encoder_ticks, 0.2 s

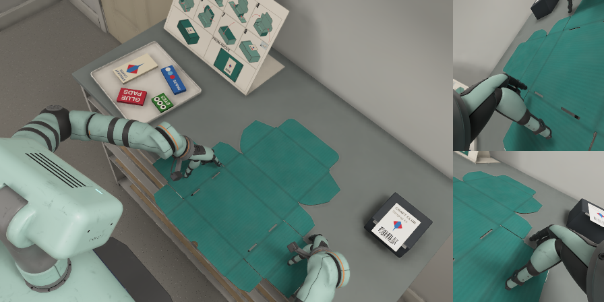R joints 26 25 -5 96 70 -95 51, 515 -205 23, -19 39 -90, 98 7 -17, 60, tips 13 -11 103, 13 87 104, 5 37 63. L joints 41 47 -45 114 59 -83 67, 478 135 47, -3 -1 -100, -93 36 2, 60, tips 13 11 103, 13 -88 104, 5 -37 62. Torso joints 250. Base. Camera 77 -314 1110, 39 36 -85, 72 -69 4
2339,2332,1992,3146,2839,971,2623,60,13,-11,103,13,87,104,5,37,63,2513,2578,1532,3344,2714,1100,2806,60,13,11,103,13,-88,104,5,-37,62,250,0,0,2048

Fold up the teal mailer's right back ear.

2341,2332,2034,3084,2927,1014,2556,60,13,-10,103,13,89,104,5,37,63,2519,2537,1495,3368,2672,1120,2755,61,13,10,103,13,-89,104,5,-37,62,250,0,0,2048
